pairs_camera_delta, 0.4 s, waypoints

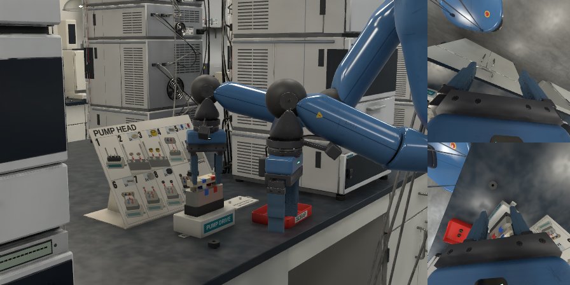R -19 91 1408, 0 98 18, -99 2 -13, 48. L 131 141 1050, 0 98 18, -36 17 -92, 94. Base. Camera 506, 0 -98 -18

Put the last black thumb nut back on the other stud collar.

R: position x=+8 y=+51 z=-8 rotation rx=+0.0 ry=-44.8 rz=-8.5 | L: position x=+0 y=+0 z=+0 | base forward=+0 left=+0 turn_left=+0.0
